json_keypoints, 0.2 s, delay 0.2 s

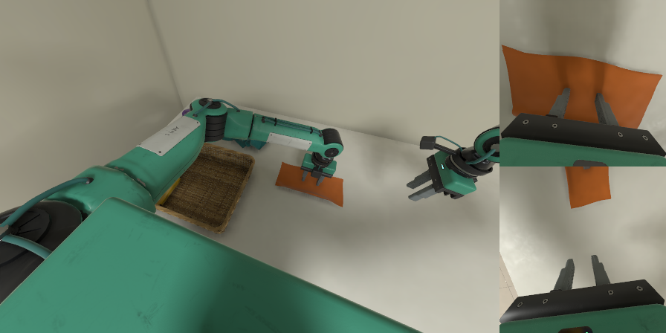R 544 -309 171, 1 14 -99, 100 1 1, 32. L 591 -49 14, 0 0 -100, 1 -100 0, 47. Base. Head 22 52. Camera 125 26 622, 57 23 -79, 38 -93 0
{"right": {"points": [543.4, -326.3, 290.2, 518.0, -309.6, 171.2, 570.2, -309.1, 171.6]}, "left": {"points": [591.3, -49.9, 133.6, 591.8, -82.7, 13.4, 591.0, -15.8, 13.7]}, "base": [0.0, 0.0, 0.000], "head": [0.385, 0.906]}

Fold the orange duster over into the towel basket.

{"right": {"points": [543.2, -326.2, 290.3, 517.9, -309.5, 171.3, 570.0, -308.9, 171.7]}, "left": {"points": [591.5, -50.0, 130.5, 592.2, -81.2, 10.4, 591.3, -17.4, 10.7]}}
